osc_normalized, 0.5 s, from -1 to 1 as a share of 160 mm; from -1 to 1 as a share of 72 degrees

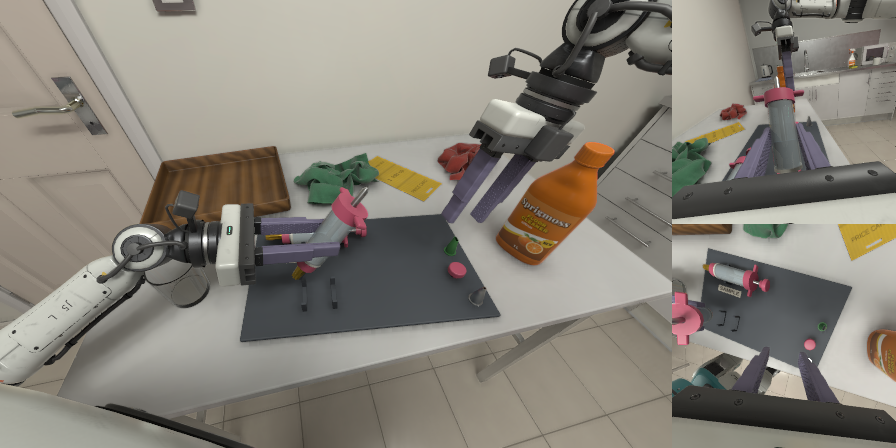R 499 -116 1075, -12 21 -97, 47 -85 -24, 53. L 421 101 1043, 46 -87 -18, -88 -47 1, 44. Base. Head 14 45. Camera 149 19 1359, 68 17 -71, 24 -97 0

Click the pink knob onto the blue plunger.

[0.064, -0.244, -0.620, -0.135, -0.108, 0.266, 0.16, 0.000, 0.000, 0.003, 0.000, 0.000, 0.000, 0.46, 0.000, 0.000, 0.000, 0.000, 0.000]
